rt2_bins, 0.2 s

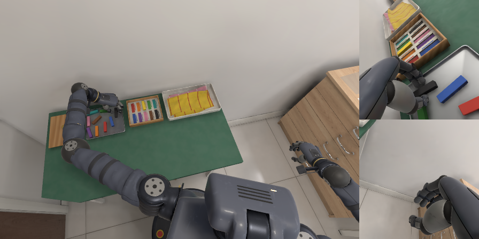R 442 -300 111, 17 4 -99, 95 25 17, 25, tips 15 27 125, 21 67 125, 4 67 125, -12 67 121, -28 69 109. L 425 614 25, 0 0 -100, -50 86 0, 22, tips 15 -29 125, 24 -65 125, 7 -65 125, -10 -40 66, -21 -39 59. Base. Camera 20 145 924, 46 11 -88, 30 -95 3

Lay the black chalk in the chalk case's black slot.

0 128 128 128 128 128 128 189 128 128 128 128 128 128 128 128 128 128 128 128 128 128 128 128 128 124 128 128 128 198 128 128 128 128 128 128 128 128 128 128 128 128 128 128 128 128 128 128
